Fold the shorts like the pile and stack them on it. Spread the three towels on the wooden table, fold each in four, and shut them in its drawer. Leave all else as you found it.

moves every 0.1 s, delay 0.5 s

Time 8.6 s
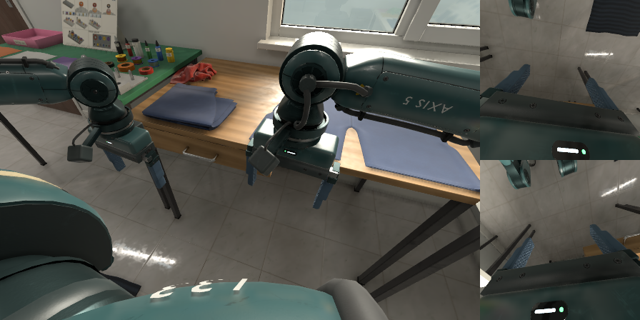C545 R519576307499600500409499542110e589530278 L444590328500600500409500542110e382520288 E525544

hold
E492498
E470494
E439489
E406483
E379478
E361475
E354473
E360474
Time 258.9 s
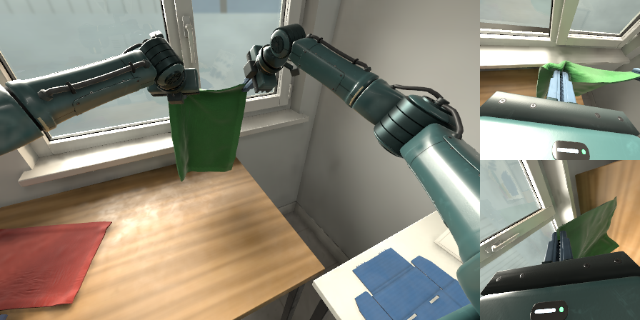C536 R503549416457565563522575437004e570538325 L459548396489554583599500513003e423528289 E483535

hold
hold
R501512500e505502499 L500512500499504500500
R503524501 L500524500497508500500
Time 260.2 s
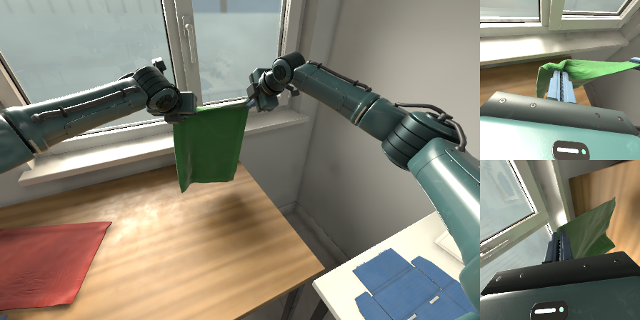C536 R506564414457565563522575438004e575544324 L460564393501559581600499499003e417535288 E483535

R511523477501500499500 L510522477497499500500
R510523478501500499500 L510522478497499500500
R510522478 L511522478496499500500
R511522477501500500500 L511522477496499500500
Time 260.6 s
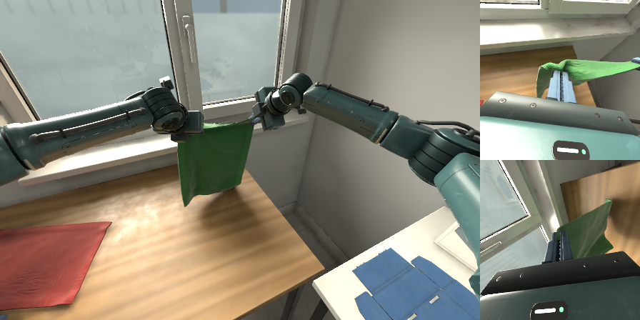C536 R510573404458564564522576439004e587549319 L465573383500563577600500500003e413537287 E483535

R511522477501501499500 L510522477496499500500
R510522477501501499500 L510523478496499500500
R510522478 L510522478497499500500
R510523478501500500500 L511522477497499500500e503507501
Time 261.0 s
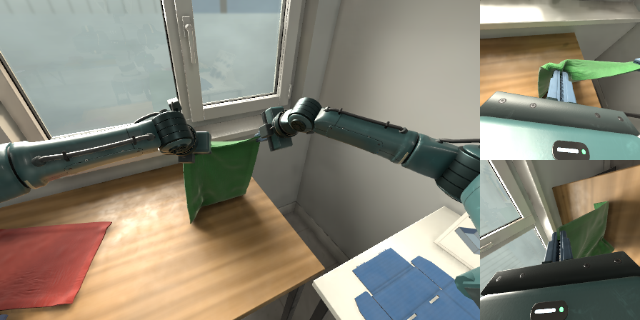C536 R515583394459563565523577440004e596554313 L469583373499567574600500502003e412541286 E483535

R510522477 L511522477496499500500e503506501
R510522477501500499500 L511522478496499500500
R510522477 L511523477496499500500
R511522477501501499500 L510522478496498500500
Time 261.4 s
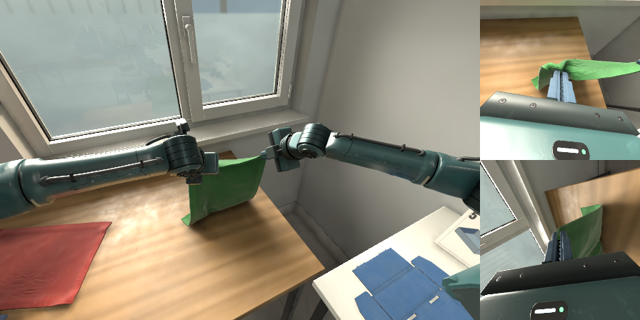C536 R520593384460563567523577441004e604557307 L474593363498571570600500504003e412545286 E483535

R511522477 L510522478496498500500
R510522478501500499500 L511523477497499500500
R510523478 L511522477497499499500
R510523477501500500500 L510522477496499500500
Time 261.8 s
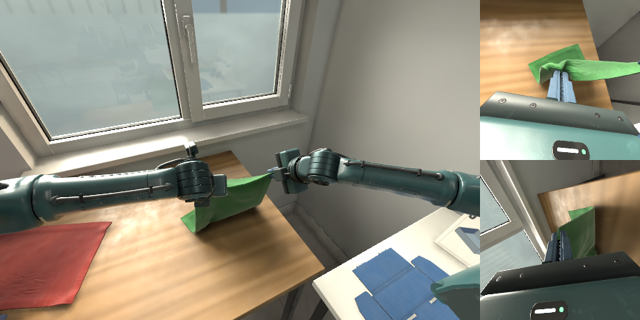C536 R524603374461562568523578442004e610559300 L479603353497575566600500505003e413548286 E483535

R511522477502501500500 L510523477496499500500
R510522477e506501490 L511522478497499500500
R511522477501500499500e505500491 L511522478496499500500
R511522477501500499500e505502490 L510522477496498499500
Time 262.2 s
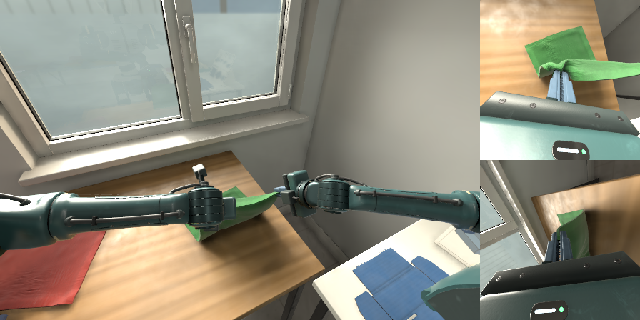C536 R529613364462562569524579443004e614560294 L483613343495578562600500507003e415554287 E483535

R511522477501501499500e504503491 L511522477496498499500
R510522477 L510523477497499500500
R510522477501500499500 L510522478497499500500
R511522478 L511522477496499500500
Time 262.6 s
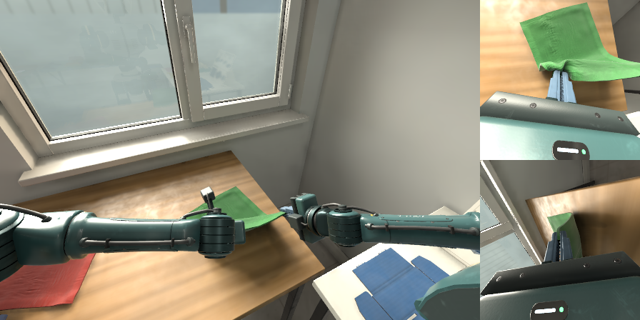C536 R534623354463560571524580445004e618561289 L488623333495581558600500509003e419560287 E483535

R511522478501501500500 L511522478496499500500
R510523477501501500500 L510523477497498499500
R509521478501500499500 L509521479497498499500
R506512487501500499500 L506512487
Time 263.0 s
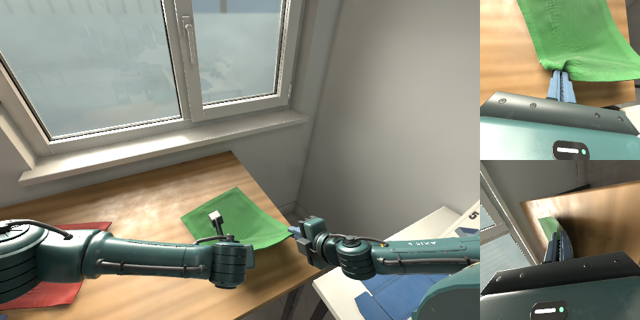C536 R538633343464560572524580445004e620562285 L493633322494584553599500511003e423567286 E483535

R502504496 L502504496499500500500
hold
L500500500
hold
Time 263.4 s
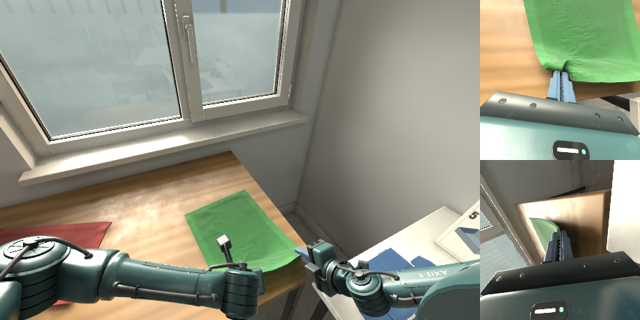C536 R543643333465559573524581446004e621565281 L497643312494587549599500513003e428574285 E483535

E498506
E493522
E489539
E488543
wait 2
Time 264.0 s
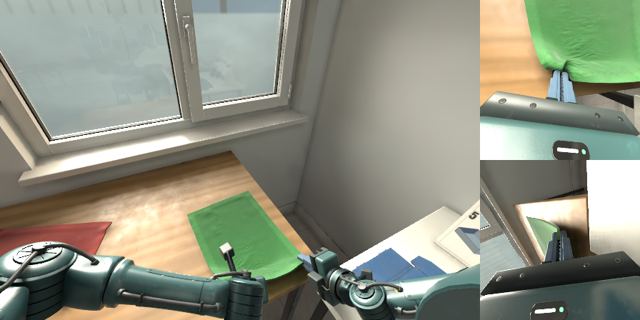C536 R544645331466558574525581447004e621566280 L498645310494588547599500513003e429576284 E483535

hold
hold
hold
hold
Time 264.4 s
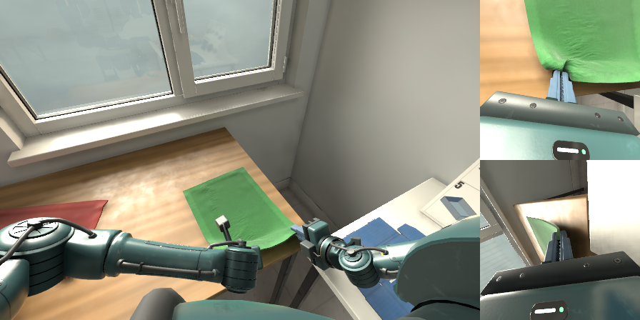C543 R540642334463559572527581448004e619563286 L495642311492588547599500516003e427573282 E481543

hold
R501501499497500498500 L500502499495498499500
R501501499493500496500 L501505498490496498500
R501501499492500496500 L501506497488496497500
R501502499492501496500 L501505497488496497500
R501502498491501496500 L500504497488496497500
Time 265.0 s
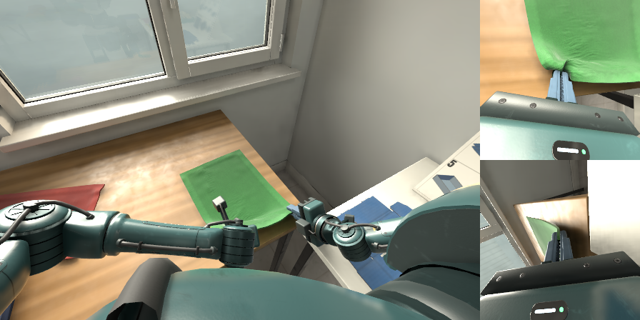C546 R539641335462559572527581448004e618562288 L494641312492588547598500518003e427572282 E480546

R500501498492500496505 L501504497488496497515
R501500500495500497500 L500503498491497498507
R501499501498500498508 L500502498495499499511
R500498501 L499501498497500499500
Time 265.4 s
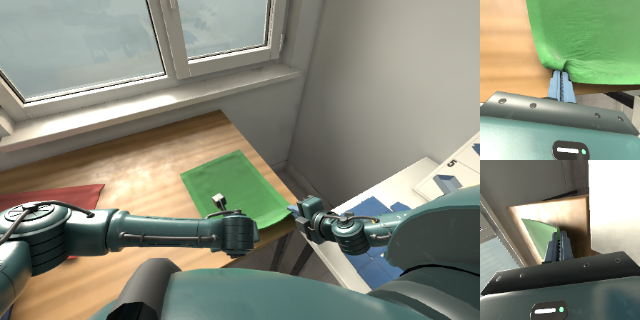C546 R539641335465566567531575442004e618560289 L494642311492593536598500522003e427573282 E480546

R499499501500500500508 L498501498498500499514
R499499501 L498501499
R499499501 L499501499498500500522
L499501498
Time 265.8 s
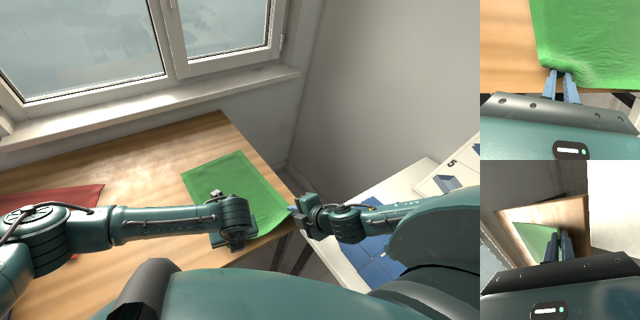C546 R539642334469574559534567434007e618559290 L495644310494598519596500528018e427574281 E480546

L499500499499500500514
L498500499
R500500501500500500504 L498499500500500500503
R503499501 L499498499501500500500
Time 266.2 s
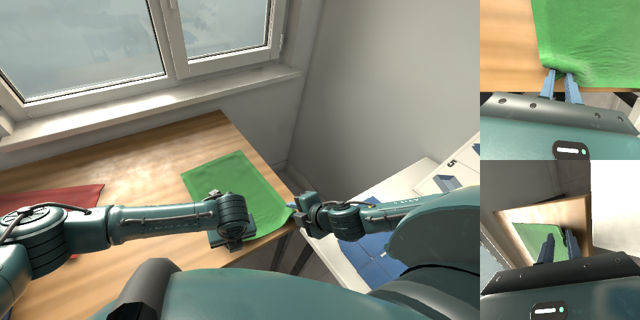C546 R539641335470575559535566434023e618559290 L494645309496599516596500528024e426574281 E480546

R506499502 L499495499502500500500
R510499503500500500497 L499491500
R514499504 L499488500502500501500
R514499504 L500485500502500501500
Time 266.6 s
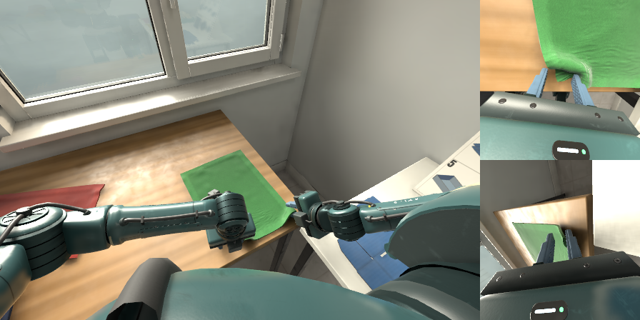C546 R539641335470575559535566434023e618559290 L493645309495599514596500528047e425574281 E480546

R513498503 L499482500502500501500
R509497502499500500500 L497482499503500501500
R505496502498500500500 L495482499504500501500
R502493502497499500500 L491482498504500501500
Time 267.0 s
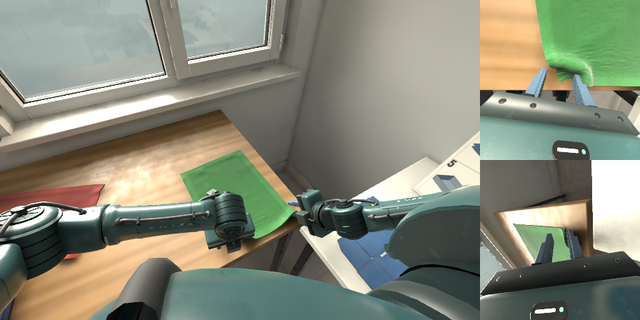C546 R542640336470575559535566434024e619556289 L493642309495599516596500528050e424573281 E480546

R500490501496499500503 L486482496504500501500
R498486500496499500500 L481481494505500501500
R497482501496499500500 L476480492505500502500
R497479502496500500500 L471479491505500502500
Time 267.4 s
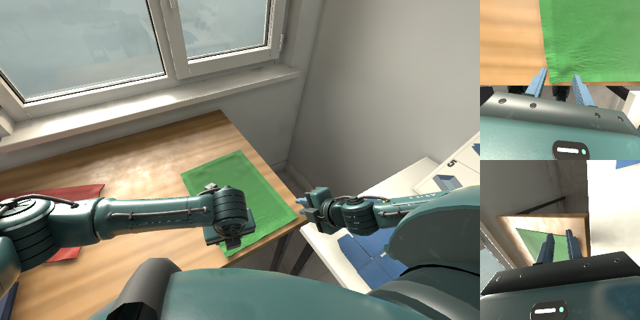C546 R547640337470575559535566433024e621553288 L492635308494598520596500528050e423570282 E480546

R497477502496500500500 L467479489505500502500
R496474502496499500500 L463479488505500502500
R494472502496499500503 L460479487504500502500
R493471503496500500500 L458479486504500501500
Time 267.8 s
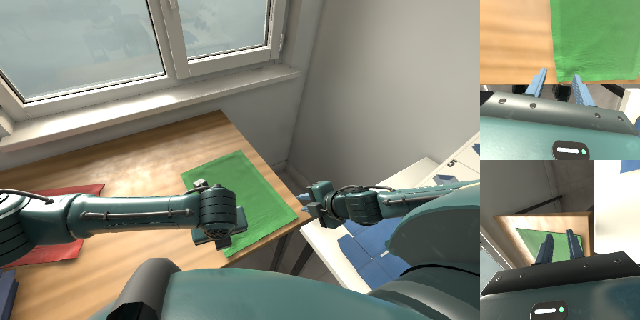C546 R547635337469578554535562430027e622549287 L486627306493596527596500527050e416566281 E480546

R493471503496500500500 L458479485504500501500
R493470502497499500500 L458479485504500502500
R493472502497499501500 L460481486504500502500
R495483501 L475489492
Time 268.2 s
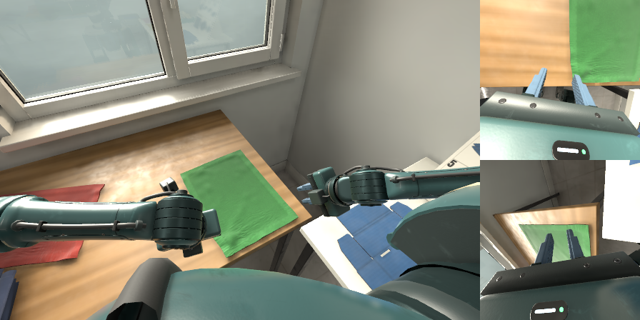C546 R545623338468582548536557426027e623543285 L470616301490593535596500527050e398558274 E480546

R498495500499500500500 L492496498
hold
hold
R500500500 E498500
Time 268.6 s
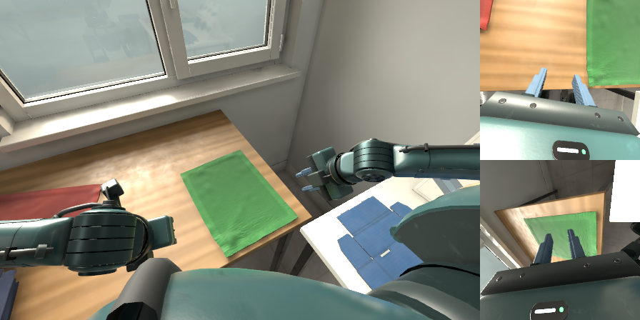C546 R543612339468584544537554424030e624540284 L453608295489591540596500527050e385552263 E480546

E483497
E456492
E422485
E392479
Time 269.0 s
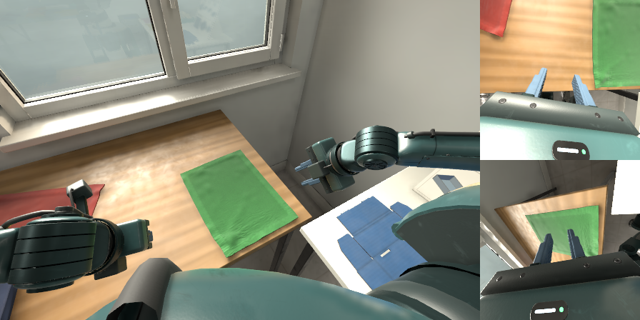C546 R541607339467585542537552423030e624540284 L447604293488590542596500527050e380549256 E480546

E371475
E362474
E367475
E385478
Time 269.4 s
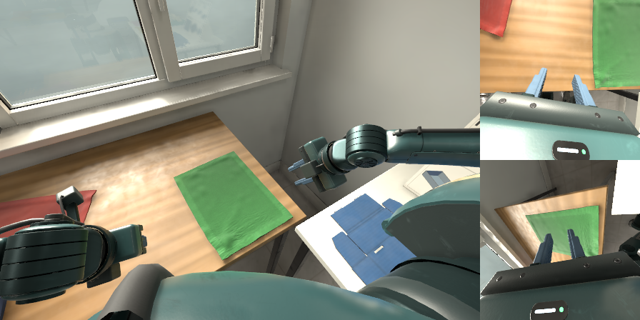C546 R534608342465585540542552426030e620540292 L443605289485590541594500534050e378549248 E476545

E414483
E450490
hold
hold
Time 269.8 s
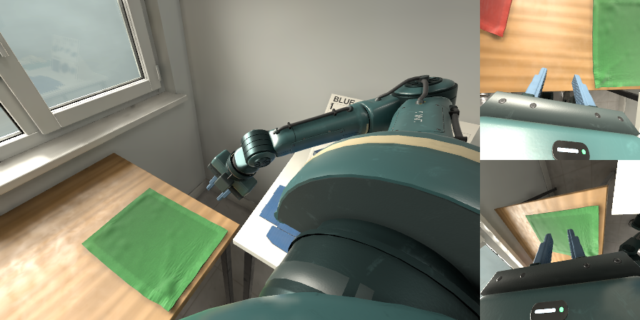C540 R474610342450585517573552456030e573542342 L421607252467590528565500576050e385551184 E446539

hold
hold
hold
hold
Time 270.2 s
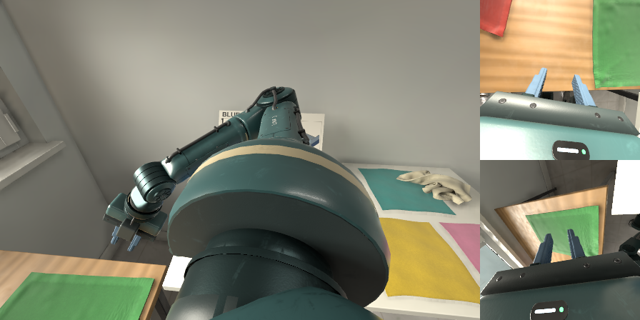C535 R429612320447585495585552490030e519544361 L418609216458590512528500596050e414553139 E422535

B499500499
B493499493
B484497483
B474494471
B464493460
B455492451
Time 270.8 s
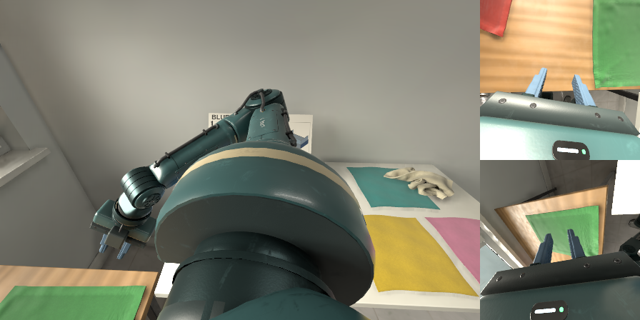C535 R426612318447585493585552493030e516544361 L418609214458590511525500597050e416553137 E420534

B448491444
B443490437
L501500500 B438490432
B436490430
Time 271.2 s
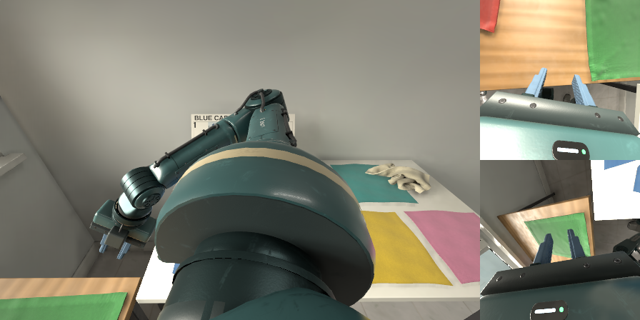C535 R426612318447585493585552493030e512544362 L418609214458590511525500597050e416553135 E420534

B435490429
B436490430
B439491433
B444491438
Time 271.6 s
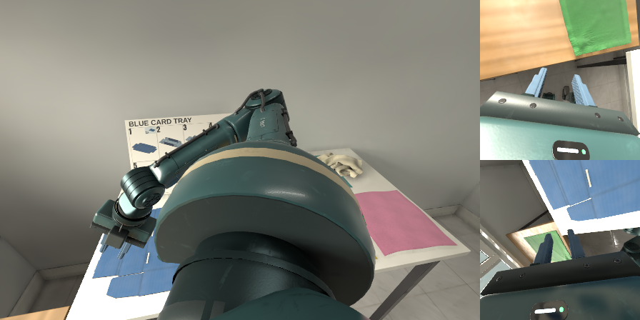C535 R426612318447585493585552493030e509544361 L418609214458590511525500597050e415553134 E420534

B450492445
B458493453
B466494462
B476495473
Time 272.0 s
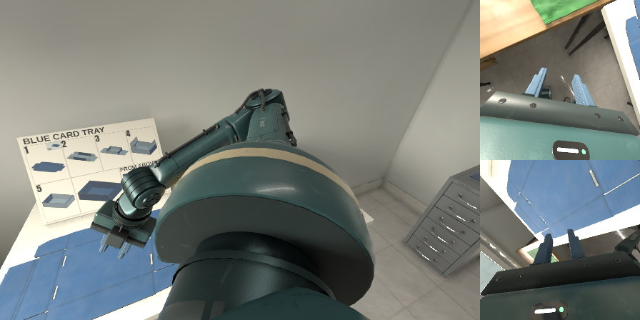C535 R426612318447585493585552493030e509544361 L418609214458590511525500597050e415553134 E420534

B486497484
hold
hold
hold
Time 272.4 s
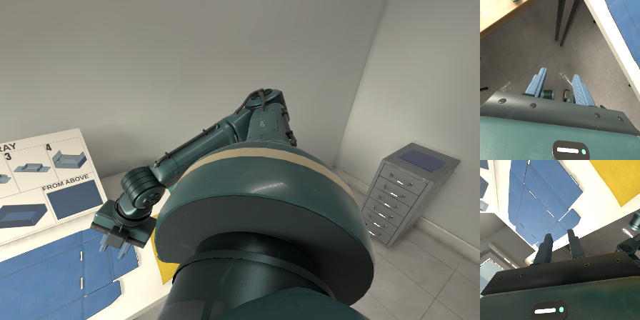C535 R426612318447585493585553493030e511544361 L418609214458590511525500597050e415553136 E420534

hold
hold
hold
B500498498
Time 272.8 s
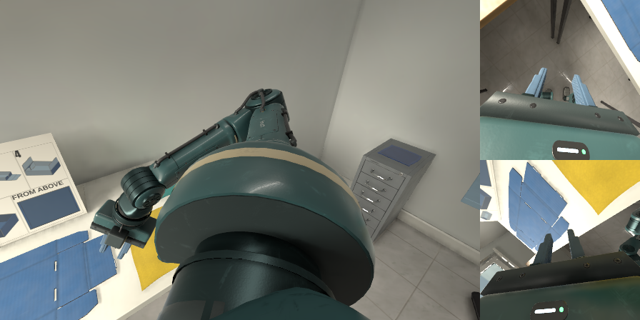C535 R426612318447585493585552493030e516544361 L418609214458590511525500597050e416553137 E420534

B500495495
B500492491
B500488488
B499485485
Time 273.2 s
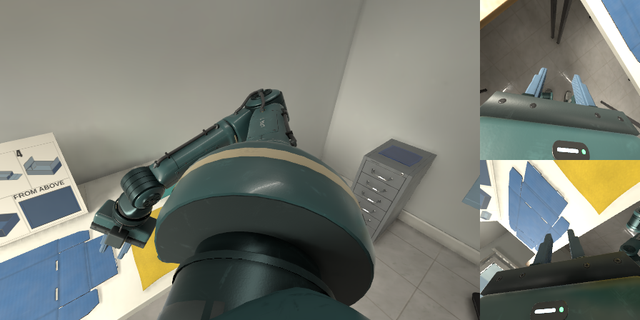C535 R426612318447585493585552493030e516544361 L418609214458590511525500597050e416553137 E420534

B499483482
B499480480
B499477477
B499475474
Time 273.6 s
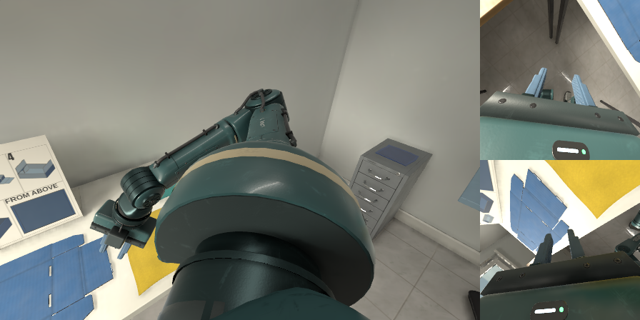C535 R426612318447585493585552493030e515544361 L418609214458590511525500597050e417553136 E420534

B499473472
B498470470
B498468467
B498467465
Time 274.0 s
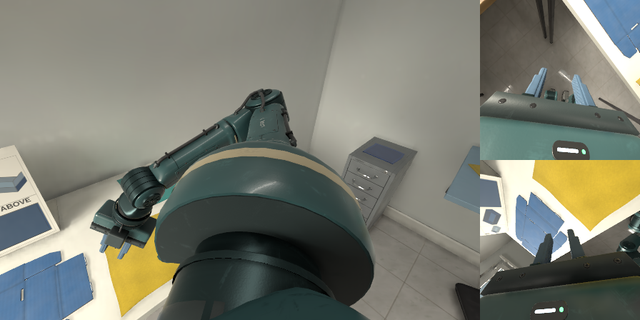C535 R426612318447585493585552493030e514544361 L418609214458590511525500597050e417553135 E420534

B498466464
B498464463
B498463462
B498462461
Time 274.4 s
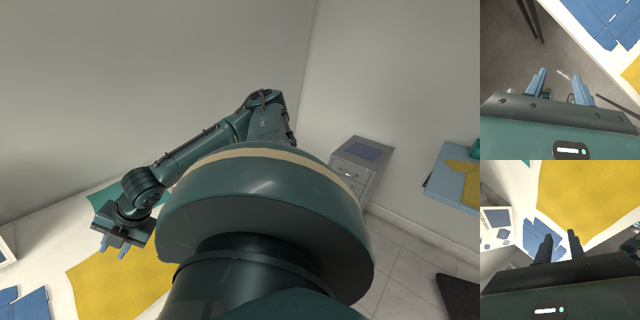C535 R426612318447585493585552493030e514544360 L418609214458590511525500597050e417553134 E420534

B498462461
B498462461
B498462461
B497462460
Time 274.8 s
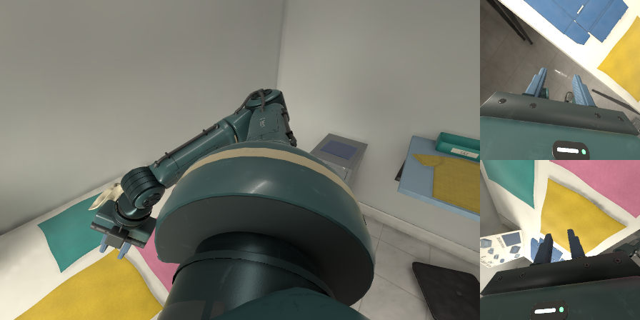C535 R426612318447585493585552493030e513544360 L418609214458590511525500597050e417553134 E420534

B497462461
B498463462
B498464463
B498465464
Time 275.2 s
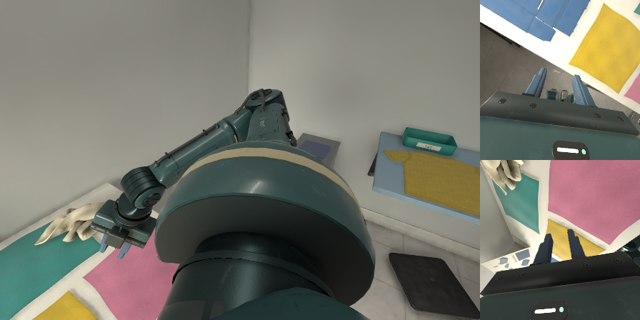C535 R426612318447585493585552493030e513544360 L418609214458590511525500597050e417553134 E420534

B498467466
B499469468
B499471470
B499473472
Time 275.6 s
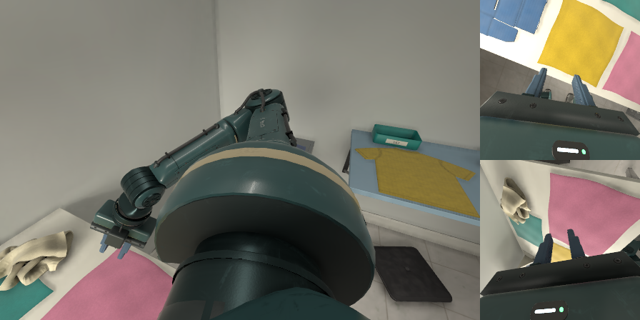C535 R426612318447585493585552493030e513544360 L418609214458590511525500597050e417553134 E420534

B499475474
B499477476
B499480479
B499483483
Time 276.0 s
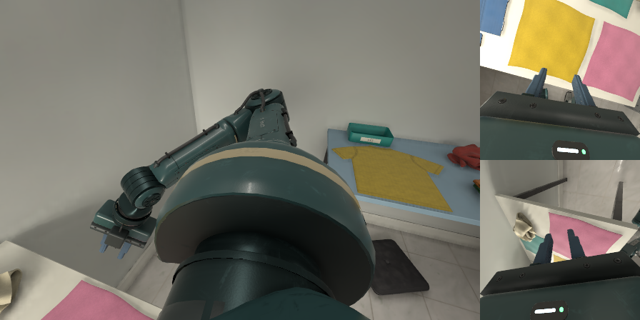C535 R426612318447585493585552493030e514544360 L418609214458590511525500597050e417553134 E420534

B499486486
B500489489
B500492491
B500495495
